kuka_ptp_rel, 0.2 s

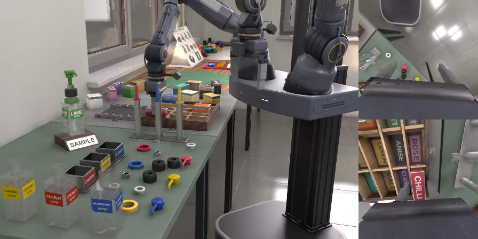R joints 22 48 18 103 -56 41 80, 463 -250 62, 1 0 -100, 70 71 0, 45. L joints -4 16 -2 109 -23 58 15, 409 238 259, 0 0 -100, 0 100 0, 110. Torso joints 530. Base. Camera 1135 1141 495, -46 -84 -29, -87 49 0

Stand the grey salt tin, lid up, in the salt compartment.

R: PTP_REL {A1 0.90, A2 -4.09, A3 2.18, A4 0.14, A5 3.62, A6 3.39, A7 -3.47}
